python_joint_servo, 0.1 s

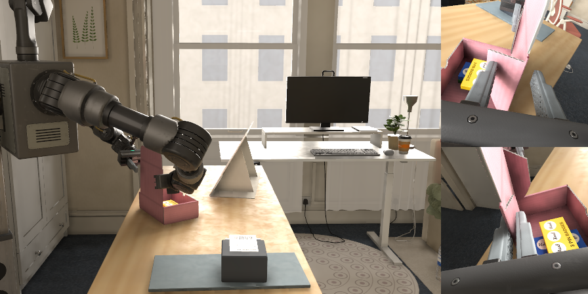R joints 63 56 -106 110 0 25 -127, 432 -132 153, 7 96 -26, 100 -8 -4, 6. L joints 65 41 -102 105 -6 23 -124, 444 33 163, -7 -96 -26, -100 6 4, 44. Torso joints 841. Base. Camera -328 -1518 603, 58 79 -20, 80 -59 0
right.servo_j([1.097, 0.977, -1.842, 1.913, -0.008, 0.431, -2.211])
right.gripper.move(0.006)
left.servo_j([1.139, 0.724, -1.789, 1.826, -0.106, 0.393, -2.159])
left.gripper.move(0.044)
torso.move(0.841)
base.move(0.000, 0.000, 0.000)

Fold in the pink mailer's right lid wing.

right.servo_j([1.103, 0.969, -1.844, 1.909, -0.016, 0.438, -2.212])
right.gripper.move(0.000)
left.servo_j([1.131, 0.698, -1.784, 1.833, -0.105, 0.360, -2.154])
left.gripper.move(0.004)
